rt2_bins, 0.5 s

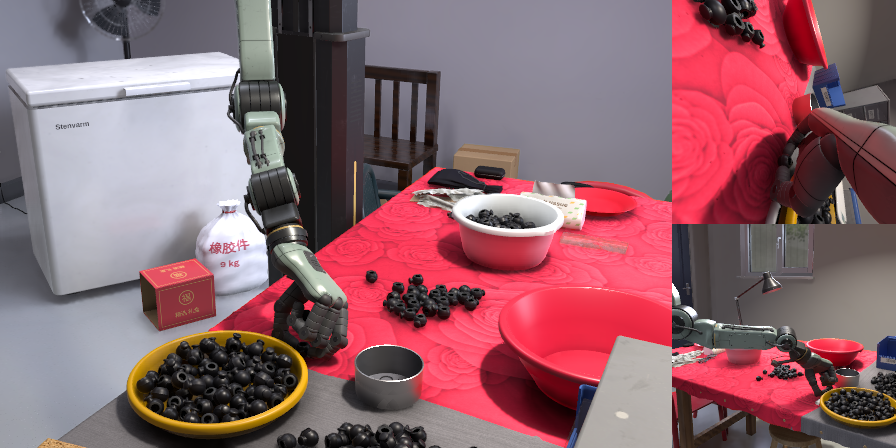R 530 504 5, 50 2 -87, -7 100 -2, 8, tips 22 36 128, 24 73 130, 8 53 80, -13 49 72. Camera 1310 1167 619, -74 -57 -36, -61 79 0

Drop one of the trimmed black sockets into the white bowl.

0 112 130 178 129 128 128 255 128 128 128 128 128 128 128 129 125 128 129 126
